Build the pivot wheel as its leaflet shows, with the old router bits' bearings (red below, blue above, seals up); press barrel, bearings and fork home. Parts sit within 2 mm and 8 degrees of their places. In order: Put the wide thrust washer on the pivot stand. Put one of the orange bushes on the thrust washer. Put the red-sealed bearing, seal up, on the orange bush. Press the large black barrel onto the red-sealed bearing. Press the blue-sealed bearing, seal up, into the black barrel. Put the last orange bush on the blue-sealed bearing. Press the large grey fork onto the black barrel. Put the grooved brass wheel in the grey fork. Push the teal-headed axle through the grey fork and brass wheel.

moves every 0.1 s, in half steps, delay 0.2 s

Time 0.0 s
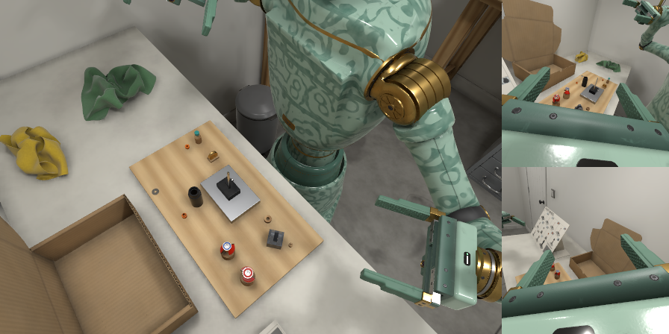C559 R468571358497508400410457499110e432606461 L544607284408507537538502593110e617655309

hold
B498502500
R501500502 B492506500
L503500500 B485512500
B478518500
L506498501 B471523500
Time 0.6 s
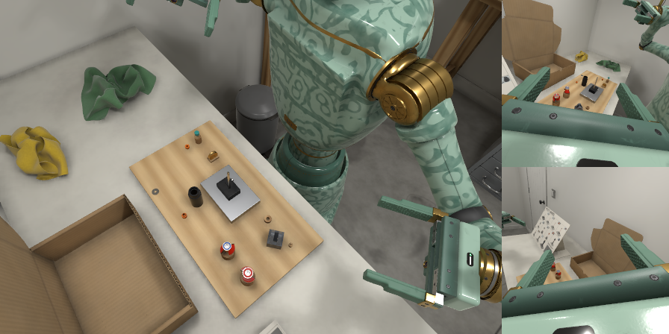C559 R471572358497508400410457499110e436606461 L547607284408508537538502593110e621655309

B467527500
B465529500
B464529500
B465528500
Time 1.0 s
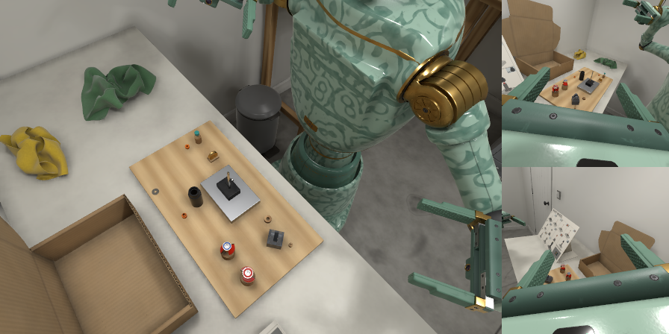C559 R489571356497508400410457499110e453606459 L565607282408507537538502593110e639655307

B468526500
B473522500
R497500500 B479517500
B487511500
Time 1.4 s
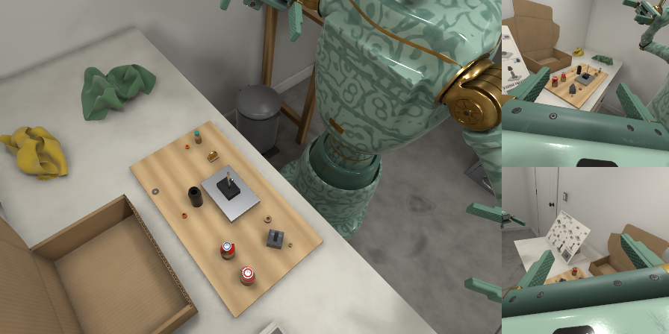C559 R507571355497508400410457499110e471606458 L583607281408507537538502593110e656655306

B494505500
hold
hold
hold
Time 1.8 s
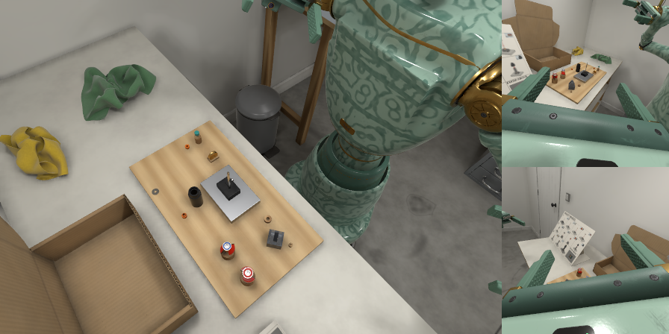C559 R511572354497508400410457499110e475606457 L587607280408507537538502593110e661655306

hold
R486524508506500495460 L474510516498498494460
R471552518515502490500 L447520533496496485500
R457572527520502486500 L427528546494496479500
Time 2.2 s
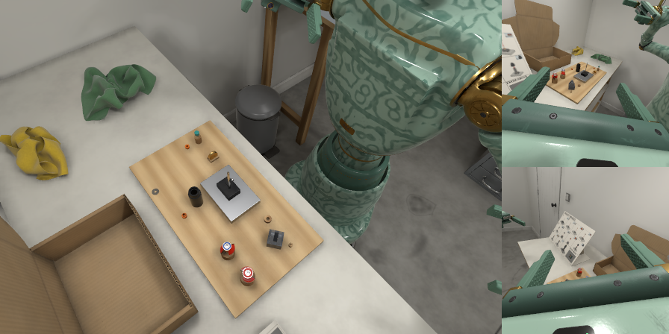C559 R510573355497510401409458498102e476607459 L585608281407509537537502593096e661656306

R453582530526502484500 L419532550493496475500
R450586530527502483500 L415534551493494475500
R450588530526504484500 L415534553493494475500
R451588532526504484500 L413534555493494475500
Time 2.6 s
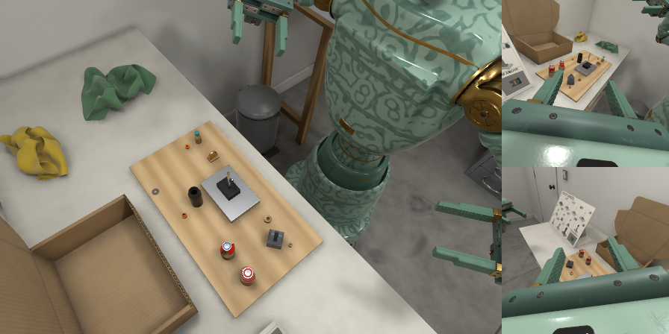C559 R500590361498527404405470494070e478613471 L568615291409527533534500594070e659653302

R451586532527502483500 L415534553491494476500e475446443
R453582530526502484500 L418532551492496478500e467436437
R456580528524502486500 L424530549492496478500e457426434
R460574527523502487500 L430528547494496479500e439436441
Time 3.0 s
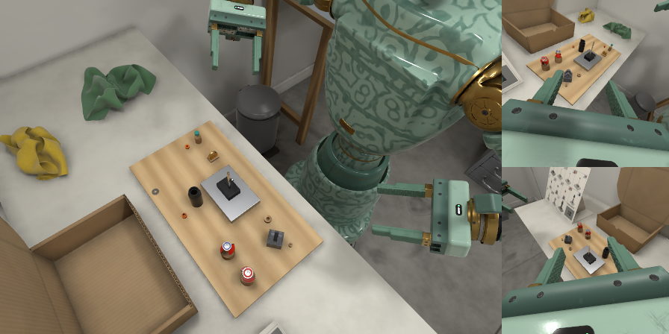C559 R490609368500545411402483491070e482616481 L549623303415544528531500595070e654642290

R462570526523504487500 L434526543494494479500e414472454
R462566526521504488500 L436524539493494482500
R464562526518502488500 L438522537493496482500
R471552521517502489500 L445520534495498484500
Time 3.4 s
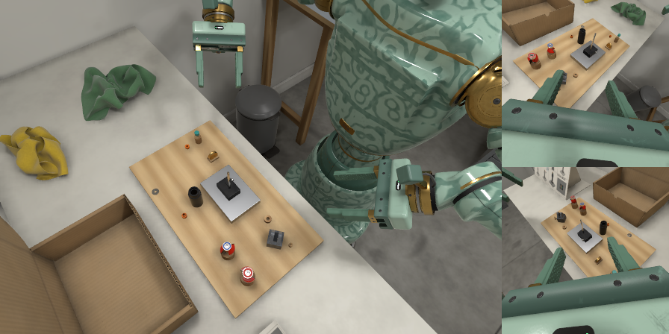C559 R482625373504558419401494491070e484618485 L535629312422558523528500596070e637634280

R483530514511502494500 L469510522495498491500
L491502508
R503498500
hold
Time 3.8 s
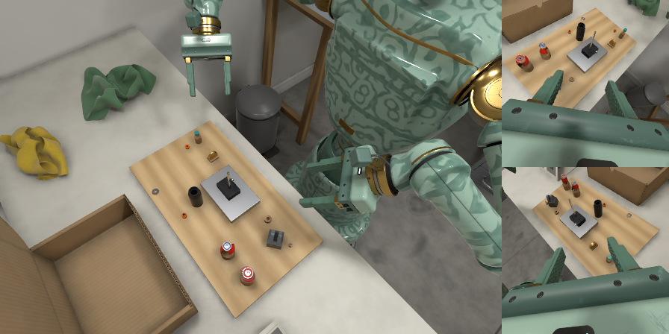C559 R477632376507564423400500492070e485619486 L527632316426564520526500596070e623634279

R500500500
R500500500500500500460
R490510488500498500460 L491506505501502502500
R473526470500498500460 L474518513503502503500
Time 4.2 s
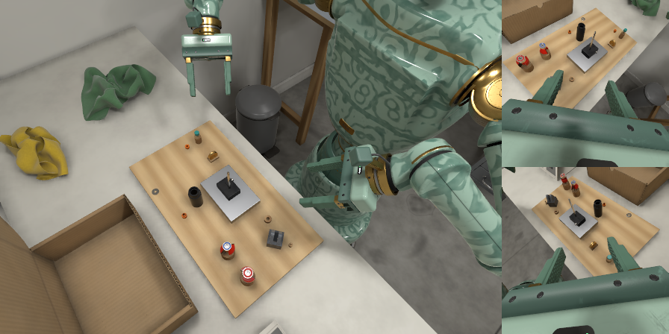C559 R477632376506564424400500492070e485619486 L527632316426564520526501596070e623634279

R455542451499498498488 L457530520503504507500
R444550440497498500500 L446536523503506510500
R439554434497496500500 L449536523502506509500
R439556434 L455530521503504507500
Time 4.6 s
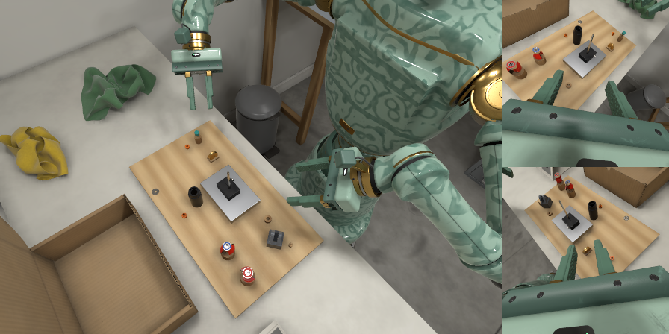C559 R469640367509564423401501490028e482624477 L519638320424560523529500596070e618641281

R437558435497498503500 L470520514502502506500
R437558435497498503500 L488508507
R439556434497498500500 L498500501
R438556432497498500500
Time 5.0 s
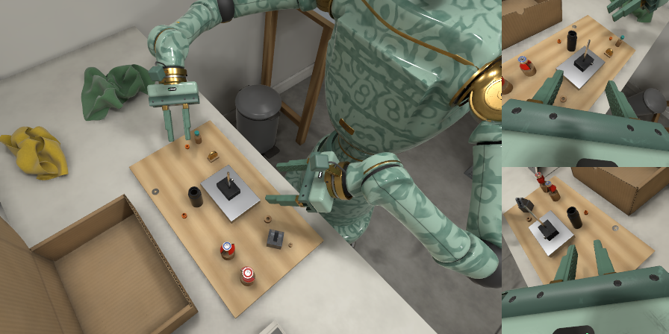C559 R455653353511562423401501486028e479629460 L512643323422557526531500595070e613645284

R443552438497498503500
R450546448
R467530465498500501500
R485512484
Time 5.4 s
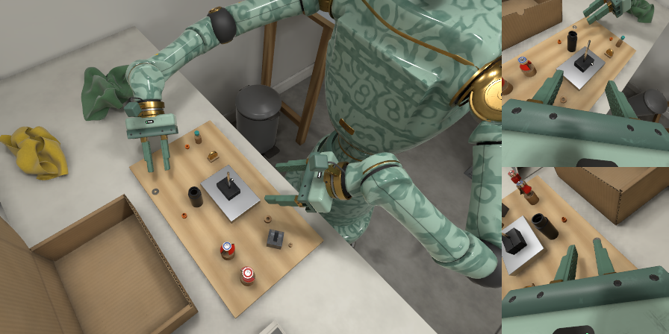C559 R443664340513561422401501484028e480631440 L512643323422557526531500595070e613645284

hold
hold
hold
hold
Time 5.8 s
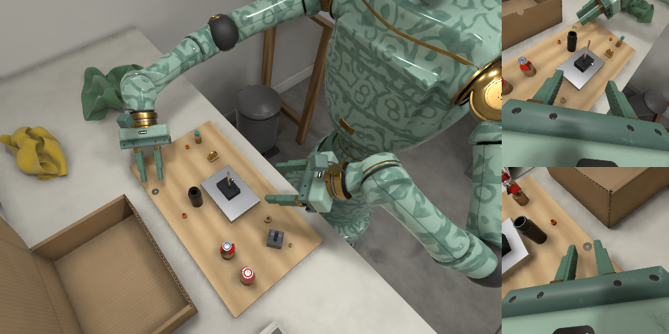C559 R441666338513561422401500484028e481631436 L512643323422557526531500595070e613645284

hold
R503496500 L503498500
hold
hold
hold
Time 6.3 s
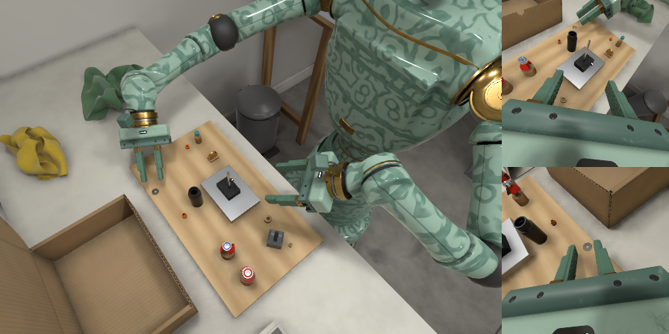C559 R442666338513561422401500484028e481631436 L512643323422557526531500595070e613645284

R502512490
R502522480
R504524479
R503518485
R502514490
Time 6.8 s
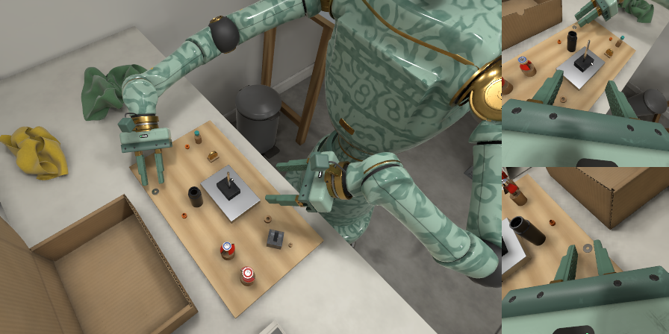C559 R442669335513561422401500484028e482632432 L512643323422557526531500595070e613645284

R502510493
R500506497
hold
hold
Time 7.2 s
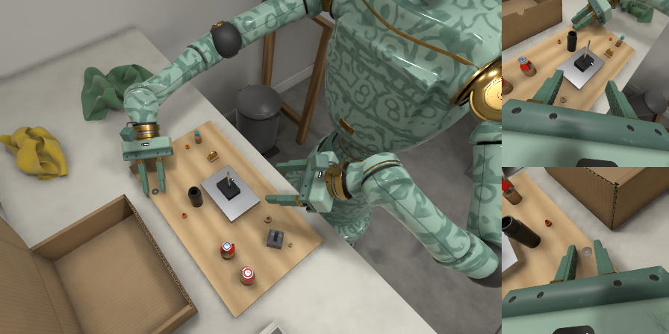C559 R442671333513560421401500484028e483632430 L512643323422557526531500595070e613645284

R500502500501502502497
hold
R501502502502500499497
hold
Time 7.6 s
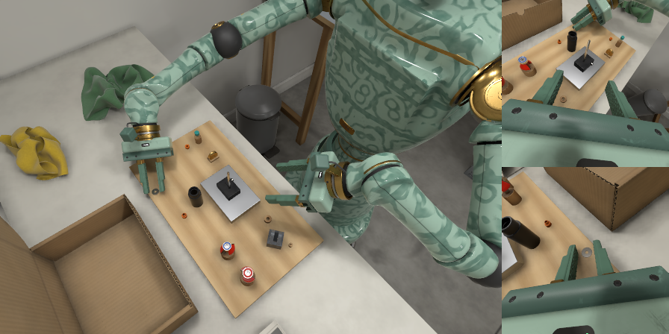C559 R442671333512561421401500485025e483633430 L512643323422557526531500595070e614645284

R501502502500500500497
hold
R500502503501500502497
hold
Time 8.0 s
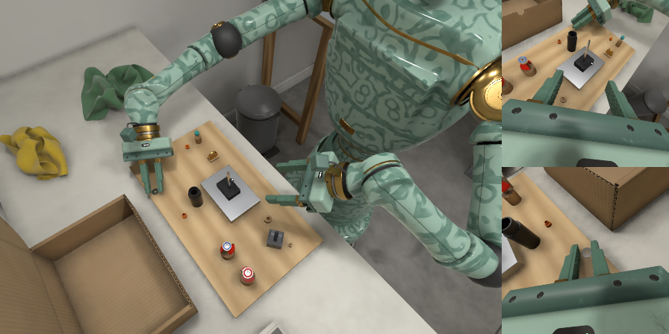C559 R442671333512560421401500485019e483633430 L512643323422557526531500595070e613645284

R498502501502500499497
hold
hold
R501502502501500502496
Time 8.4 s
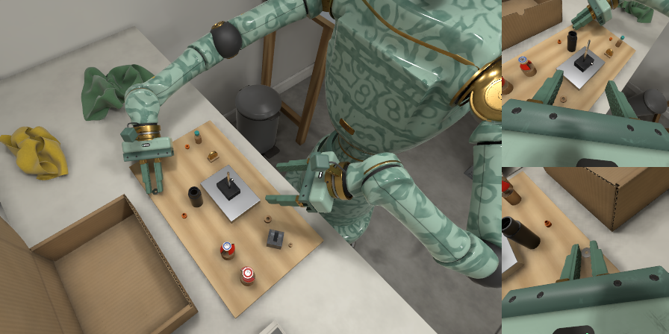C559 R442671333513561421401500484016e483632430 L512643323422557526531500595070e614645284

R501502502501500502509
hold
hold
hold
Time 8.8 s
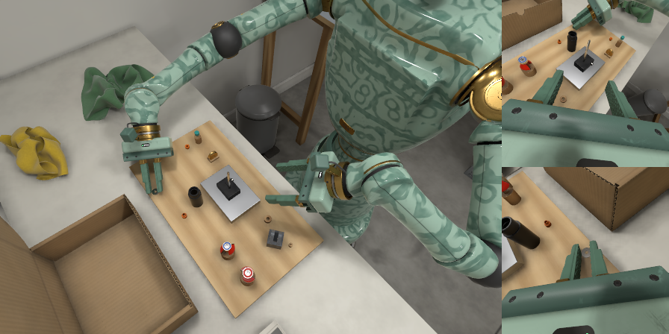C559 R442671333512561422401500484016e483632430 L512643323422557526531500595070e613645284

hold
R510484502
R521466504
R545450508
R571448512
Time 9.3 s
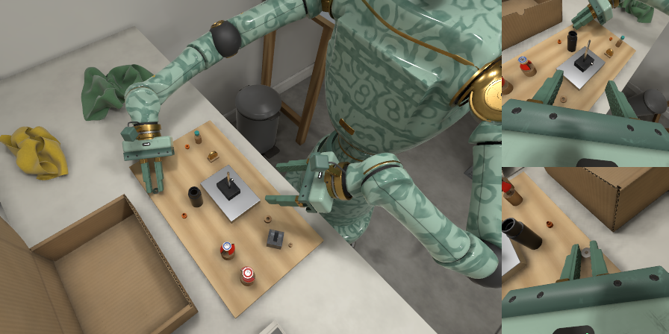C559 R444668333512561422401500485016e482632433 L512643323422557526531500595070e613645284

R585448513
R590448512
R591448511
R590448512
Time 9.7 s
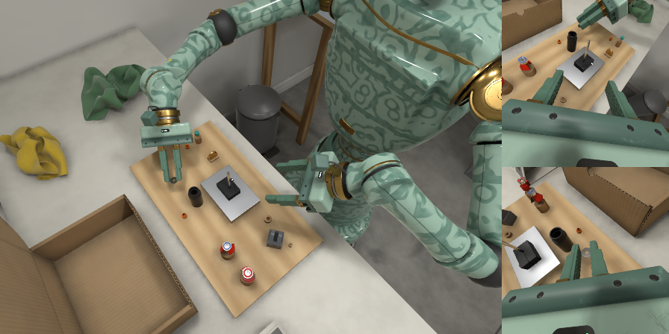C559 R461657335512561422401500485016e480631445 L512643323422557526531500595070e614645284

R588446511
R588448511
R580454510
R564462510
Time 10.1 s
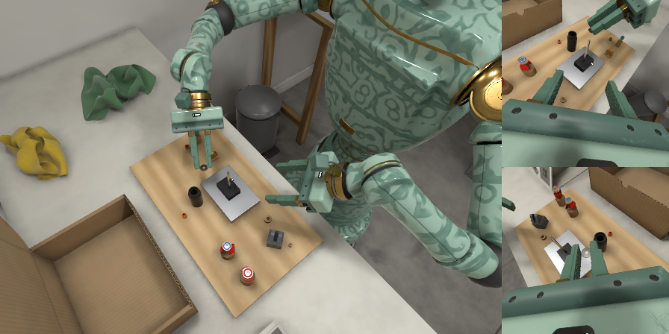C559 R479646337512561422401500485016e479628451 L512643323422557526531500595070e614645284

R538476505
hold
hold
hold
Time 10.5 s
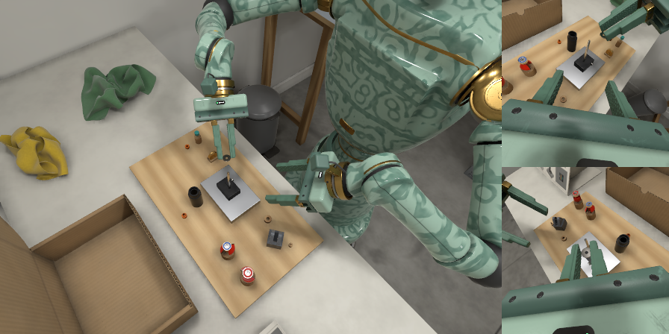C559 R488641339512561422401500485016e478626451 L512643323422557526531500595070e613645284

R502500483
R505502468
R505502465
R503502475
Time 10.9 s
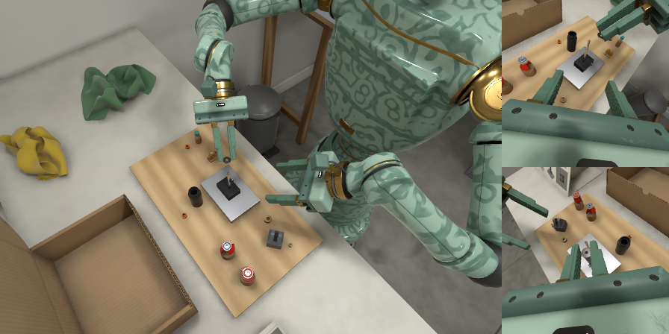C559 R488642335513561422401500484016e478627448 L512643323422557526531500595070e613645284

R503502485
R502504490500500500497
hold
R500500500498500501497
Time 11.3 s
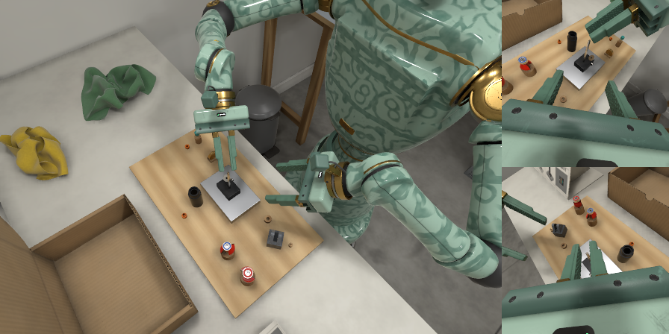C559 R489642331513561422401500484012e479627444 L512643323422557526531500595070e613645284

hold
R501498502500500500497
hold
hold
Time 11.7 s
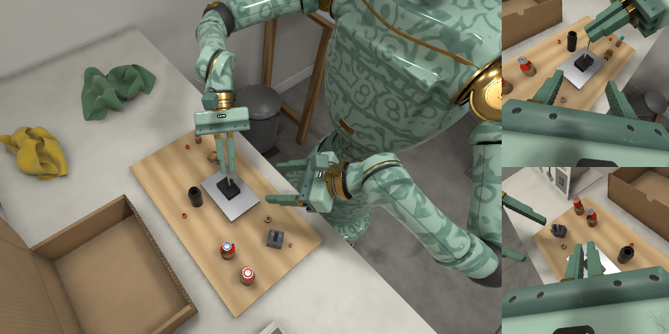C559 R489643331512561422401500484000e479627444 L512643323422557526531500595070e613645284

R499508511505494503528
R495518522511486507500
R491526530516480507500
R489530534519476508500
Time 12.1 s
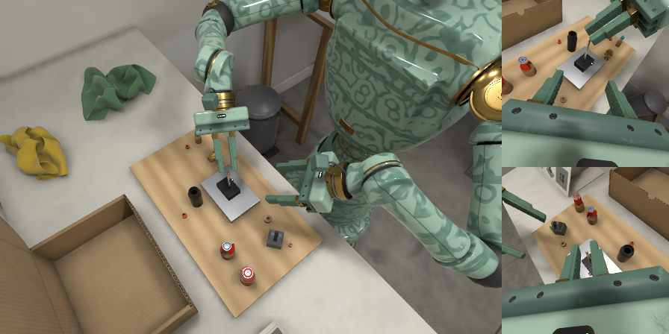C559 R488644333515564425402498480028e478626445 L512643323422557526531500595070e613645284

R489530537518474509500
R490530539518474509500
R490532539520474509500
R489532537520474509500
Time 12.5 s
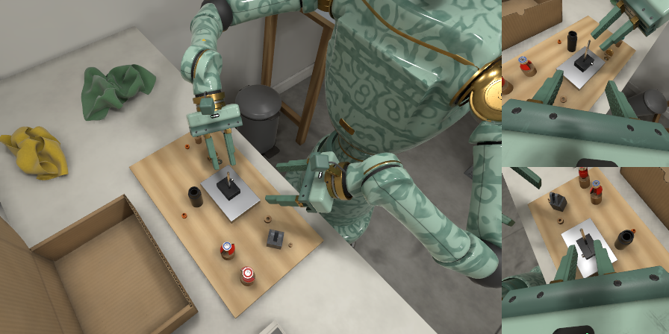C559 R486651341523574437408496461028e477622446 L512643323422557526531500595070e613645284

R487532538519474511500
R487532538519476511500
R487530538520476509500
R487530538520476509500
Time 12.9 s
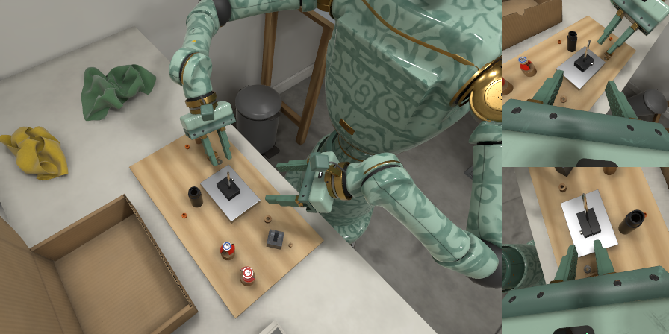C559 R483658349528584453417496444028e476618446 L512643323422557526531500595070e613645284

R488526533518478509500
R491522528513482507500
R495510517508490504500
hold
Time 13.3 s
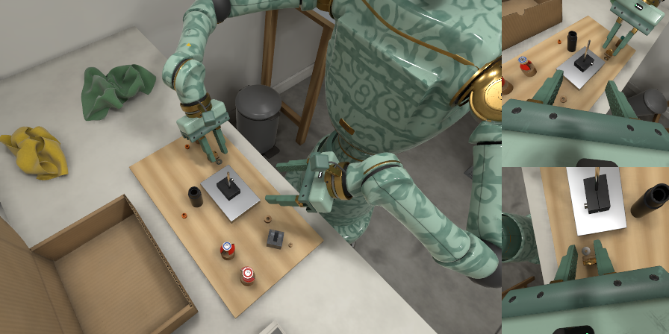C559 R481664356529591469427500431028e476615445 L512643323422557526531500595070e613645284

R500500500501500502500
R502500499
hold
R503500500
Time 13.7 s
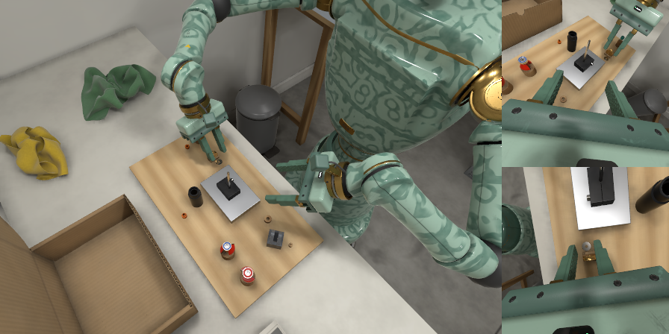C559 R480665357528591471428500430028e476615444 L512643323422557526531500595070e613645284

R504514499
R507528497
R508532494
R506526495
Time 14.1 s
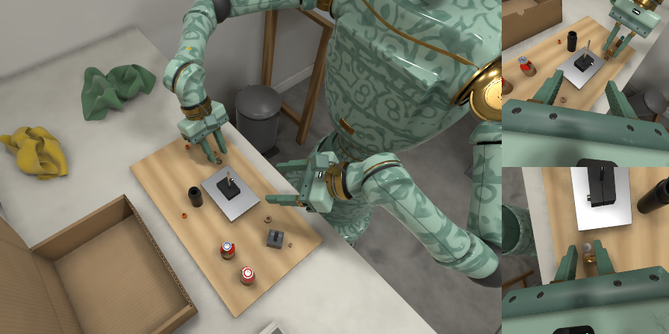C559 R481668356528591471428500430028e476616444 L512643323422557526531500595070e613645284

R506518498
R504512499
hold
R500502500
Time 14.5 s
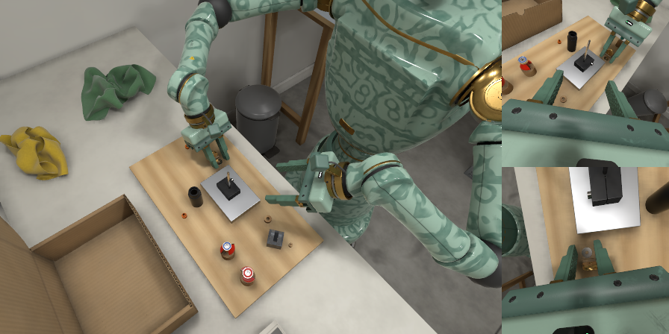C559 R482672355529591471428500430028e477619443 L512643323422557526531500595070e613645284

R500502500500500500497
hold
R500502500500500500497
hold
R500502500500500500497
